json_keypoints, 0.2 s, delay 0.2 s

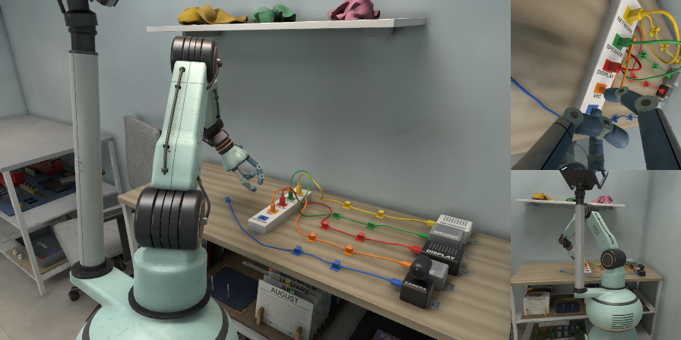R 452 175 114, 26 -51 -82, -14 -86 49, 31, tips 0 29 103, 18 10 147, -18 11 147. Base. Camera -431 -518 622, 73 57 -37, 60 -80 -3
{"arm": {"points": [421.2, 236.0, 212.5, 455.6, 196.8, 101.4, 448.5, 152.8, 126.6], "thumb": [0.0, 28.8, 102.8], "index": [18.4, 10.3, 146.8], "middle": [-18.1, 10.7, 146.8]}, "base": [0.0, 0.0, 0.000]}

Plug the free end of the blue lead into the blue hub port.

{"arm": {"points": [394.4, 226.4, 231.9, 451.1, 241.3, 124.1, 438.7, 191.2, 123.0], "index": [18.8, 10.7, 147.5], "middle": [-18.2, 10.2, 147.5]}, "base": [0.0, -0.1, 0.000]}
